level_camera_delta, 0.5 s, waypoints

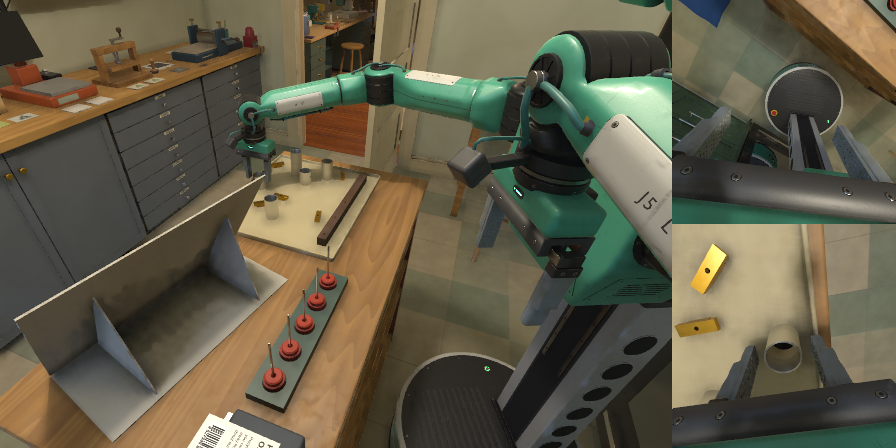R -223 567 991, 1 100 -1, -93 1 36, 57. L 203 284 295, 0 100 0, -7 0 100, 110. Base. Camera 614, 2 60 80, 100 -3 0

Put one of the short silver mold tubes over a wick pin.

R500505500500500500500 L500500500 B500500500
